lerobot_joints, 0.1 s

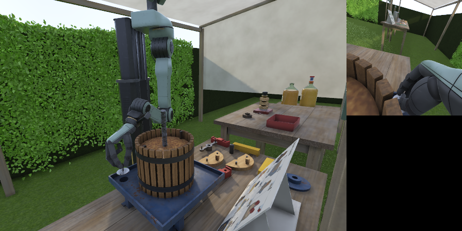R joints 92 -5 122 -14 -74 49, 47 -493 163, 22 -30 -93, -71 -70 5, 5, tips 19 42 148, 31 65 150, 8 67 150, -14 52 67. Torso joints 594. Base. Camera 412 -1020 519, -25 93 -26, 97 25 -3
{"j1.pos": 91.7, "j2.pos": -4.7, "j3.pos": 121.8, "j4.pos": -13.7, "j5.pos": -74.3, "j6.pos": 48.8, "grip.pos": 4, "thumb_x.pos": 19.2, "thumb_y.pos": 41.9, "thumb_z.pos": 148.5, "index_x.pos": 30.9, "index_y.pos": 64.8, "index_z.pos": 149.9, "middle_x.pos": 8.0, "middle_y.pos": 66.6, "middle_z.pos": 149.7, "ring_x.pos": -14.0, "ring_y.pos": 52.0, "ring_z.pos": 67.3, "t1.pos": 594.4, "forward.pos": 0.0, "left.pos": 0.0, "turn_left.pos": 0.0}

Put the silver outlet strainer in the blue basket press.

{"j1.pos": 90.6, "j2.pos": -4.9, "j3.pos": 119.6, "j4.pos": -16.0, "j5.pos": -72.7, "j6.pos": 49.4, "grip.pos": 0, "thumb_x.pos": 18.5, "thumb_y.pos": 47.6, "thumb_z.pos": 147.0, "index_x.pos": 30.5, "index_y.pos": 62.6, "index_z.pos": 148.6, "middle_x.pos": 7.8, "middle_y.pos": 61.3, "middle_z.pos": 146.9, "ring_x.pos": -13.9, "ring_y.pos": 51.6, "ring_z.pos": 67.5, "t1.pos": 594.4, "forward.pos": 0.0, "left.pos": 0.0, "turn_left.pos": 0.0}
